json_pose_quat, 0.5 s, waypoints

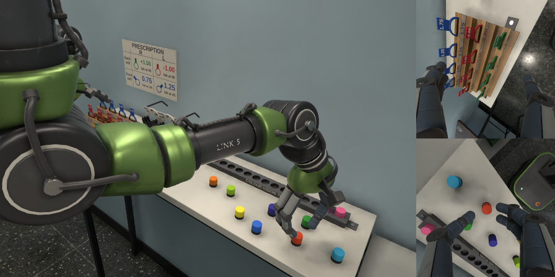R 387 -442 51, -9 -4 -100, -69 72 3, 36, tips 0 -27 146, 12 26 146, -12 25 146. L 482 221 99, 48 0 -88, -88 0 -48, 126, tips 0 75 145, 12 -74 147, -12 -74 147. Base. Camera -77 -451 472, 79 38 -48, 45 -89 3
{"right": {"position": [0.387, -0.442, 0.051], "rotation": [0.047, 0.375, -0.926, 0.002], "gripper": 0.036, "thumb": [0.000, -0.027, 0.146], "index": [0.012, 0.026, 0.146], "middle": [-0.012, 0.025, 0.146]}, "left": {"position": [0.482, 0.221, 0.099], "rotation": [0.175, -0.685, 0.685, -0.174], "gripper": 0.126, "thumb": [0.000, 0.075, 0.145], "index": [0.012, -0.074, 0.147], "middle": [-0.012, -0.074, 0.147]}, "base": [0.000, 0.000, 0.000]}

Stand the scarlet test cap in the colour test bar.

{"right": {"position": [0.386, -0.442, 0.027], "gripper": 0.016, "thumb": [0.000, -0.015, 0.146], "index": [0.012, 0.018, 0.146], "middle": [-0.012, 0.017, 0.146]}}
